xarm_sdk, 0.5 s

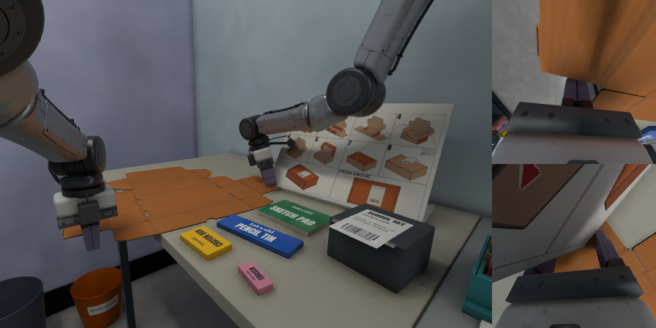R 438 -237 24, -26 -16 -95, -74 67 8, 66. L 452 277 -7, 0 0 -100, -11 -99 0, 0. Base. Camera -85 368 260, 70 -67 -23, -69 -72 1
right.set_servo_cartesian([438.0, -236.8, 23.5, 174.9, -17.0, -130.9])
right.set_gripper_position(601)
left.set_servo_cartesian([451.9, 277.1, -7.2, 180.0, -0.3, -6.1])
left.set_gripper_position(0)
base.move(0.0, 0.0, 0.0)

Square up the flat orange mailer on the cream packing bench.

right.set_servo_cartesian([436.7, -237.0, 15.6, 175.6, -13.4, -134.7])
right.set_gripper_position(566)
left.set_servo_cartesian([450.0, 277.4, -7.8, 180.0, -0.2, -6.1])
left.set_gripper_position(45)
